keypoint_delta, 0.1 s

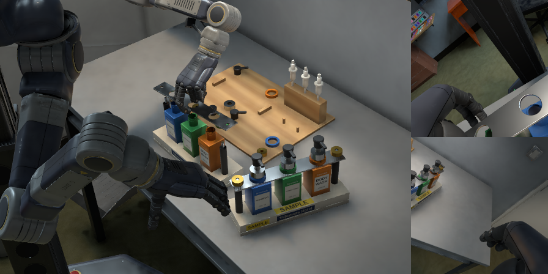R -90 776 763, 0 100 0, 92 0 38, 96, tips 15 -12 123, 21 106 124, 4 106 125, -13 107 122, -28 104 102. L -104 975 1349, 0 100 -1, 74 1 68, 37, tips 15 -20 125, 23 -72 126, 6 -73 125, -10 -43 56, -22 -41 51. Base. Camera 1160, -5 63 78, 100 7 0

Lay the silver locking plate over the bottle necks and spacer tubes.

R500500500 L497514492490501487507501513t501487498i499507499m501505499r500501500l501501501 B500500500
